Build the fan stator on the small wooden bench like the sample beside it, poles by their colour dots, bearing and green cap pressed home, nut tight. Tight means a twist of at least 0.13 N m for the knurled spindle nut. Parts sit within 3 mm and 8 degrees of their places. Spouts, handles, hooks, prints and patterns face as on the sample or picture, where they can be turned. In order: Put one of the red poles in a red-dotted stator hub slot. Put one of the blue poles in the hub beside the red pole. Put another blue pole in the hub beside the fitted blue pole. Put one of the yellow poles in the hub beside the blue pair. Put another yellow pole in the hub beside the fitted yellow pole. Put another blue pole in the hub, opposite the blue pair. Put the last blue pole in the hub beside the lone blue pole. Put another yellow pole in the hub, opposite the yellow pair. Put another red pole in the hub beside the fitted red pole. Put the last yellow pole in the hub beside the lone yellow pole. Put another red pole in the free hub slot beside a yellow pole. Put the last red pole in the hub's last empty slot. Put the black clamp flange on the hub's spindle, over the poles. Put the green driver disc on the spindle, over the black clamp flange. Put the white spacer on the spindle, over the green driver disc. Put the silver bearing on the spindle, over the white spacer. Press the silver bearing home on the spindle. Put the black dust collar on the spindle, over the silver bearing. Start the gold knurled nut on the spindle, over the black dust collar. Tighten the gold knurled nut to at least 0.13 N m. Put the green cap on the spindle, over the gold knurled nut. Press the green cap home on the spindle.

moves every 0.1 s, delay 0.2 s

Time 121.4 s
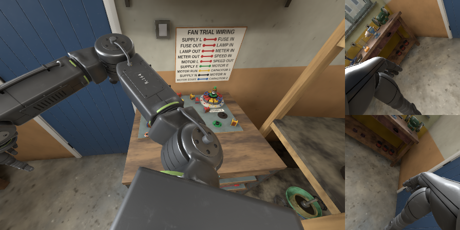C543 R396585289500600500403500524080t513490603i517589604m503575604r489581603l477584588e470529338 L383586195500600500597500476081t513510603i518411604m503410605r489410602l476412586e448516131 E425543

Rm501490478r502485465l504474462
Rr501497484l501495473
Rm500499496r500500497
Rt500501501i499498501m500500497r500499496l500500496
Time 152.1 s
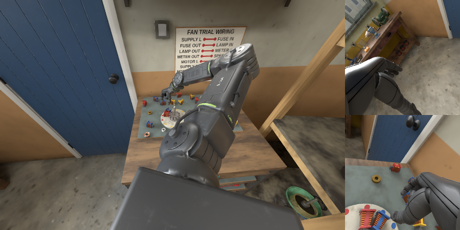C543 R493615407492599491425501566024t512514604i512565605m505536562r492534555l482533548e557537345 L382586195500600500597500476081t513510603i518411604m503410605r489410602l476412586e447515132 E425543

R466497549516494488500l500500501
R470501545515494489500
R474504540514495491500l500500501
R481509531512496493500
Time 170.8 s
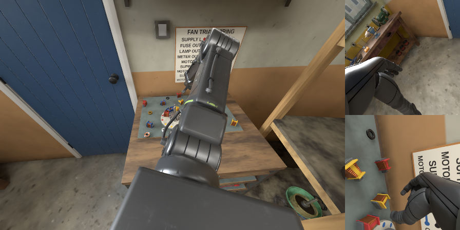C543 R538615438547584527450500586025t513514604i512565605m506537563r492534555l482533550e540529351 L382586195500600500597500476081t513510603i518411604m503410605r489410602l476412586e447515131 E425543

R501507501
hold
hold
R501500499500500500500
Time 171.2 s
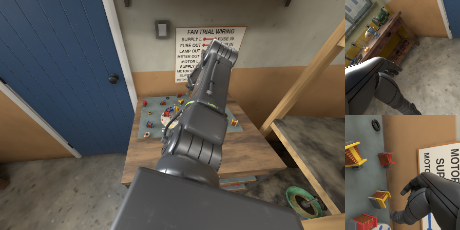C543 R541619442547582532444500583025t513514604i512565605m506537563r492534555l482533550e542535352 L382586194500600500597500476081t513510603i518411604m503410605r489410602l476412586e447515131 E425543

hold
hold
R500507498500502500500
R499514498500504500500
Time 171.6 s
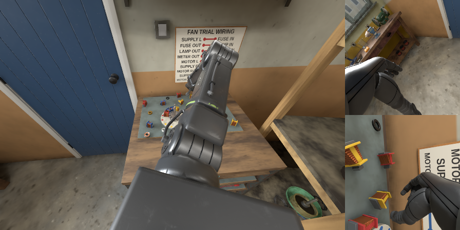C543 R541619442547582533443500582025t513514604i512565605m506537563r492534555l482533550e542536352 L382586194500600500597500476081t513510603i518411604m503410605r489410602l476412586e447515131 E425543

R499518499500505500500
R499517500500504500500
R499513499500503500500
R500509499t500503500i500497500
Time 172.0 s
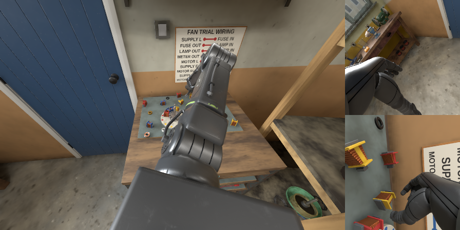C543 R541623442548582531446500584025t513514604i512565605m506537563r492534555l482533550e542538353 L382586195500600500597500476081t513510603i518411604m503410605r489410602l476412586e447515131 E425543

R500505498t500508500i500491500
R501502499t500504500i500495500
Rt500506499i501494499m500500499r500500499l500500499
Rt500509498i501491498m500500497r500500497l501500498
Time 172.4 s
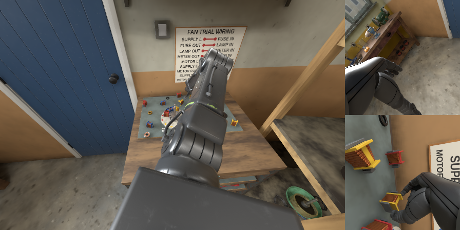C543 R540627442549582529448500586020t513517604i512561606m506537563r492534555l482533550e541541354 L382586194500600500597500476081t513510603i518411604m503410605r489410602l476412586e447515131 E425543

hold
Rm500500497r500500498l501500498
Rm500500497r500500498l500500498
Rr500500498l500500498
R501495498m500500497r500500498l500500498
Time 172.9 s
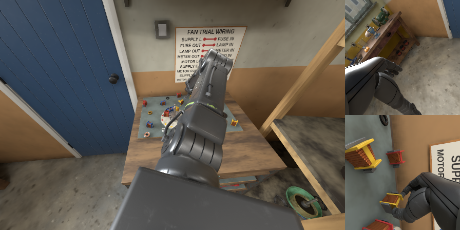C543 R540627442549582530448500586014t513521604i513557605m506537559r492533552l483533548e541542354 L382586194500600500597500476081t513510603i518411604m503410605r489410602l476412586e447515131 E425543

R500489498
R499481496500496500500m500500498r500500498l500501498
R498477493500488500500m500500498
R496475488500481501500
R495477484500476501500m500501498r499501499l500501499
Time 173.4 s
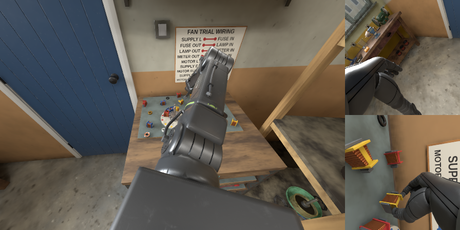C543 R540625442549582530448500585014t513521604i513558605m506537555r492533550l482533545e541540353 L382586194500600500597500476081t513510603i518411604m503410605r489410602l476412586e447515131 E425543

R494480480500475501500
R493483478500474500500
R492485477500474500500
R491487477500474500500r500501499
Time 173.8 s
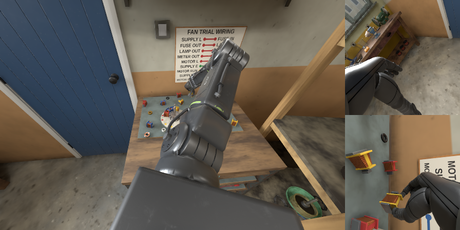C543 R538617438541582541429500571014t513521604i513558605m506538553r491534548l482535544e550534348 L382586194500600500597500476081t513510603i518411604m503410605r489410602l476412586e447515131 E425543

R491488476500474500500
R491489476500475500500
R491491475499474501500
R490492475499474501500
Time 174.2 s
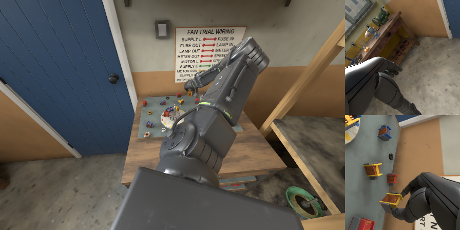C543 R535613431528582551412500548014t513521604i513558605m506538553r491535547l482535543e559532342 L382586195500600500597500476081t513510603i518411604m503410605r489410602l476412586e447515131 E425543

R490492475499474501500
R490493475500474500500
R490494475500474500500
R490494476500474500500
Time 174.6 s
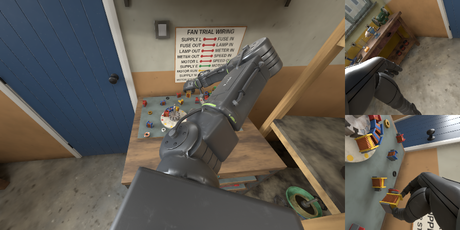C543 R531611424512582556402500521014t513521604i513558605m506538553r491535547l482535543e565532337 L382586195500600500597500476081t513510603i518411604m503410605r489410602l476412586e446515131 E425543

R490495476499474500500
R490496476499474500500
R490496476499474500500
R490497476500474500500
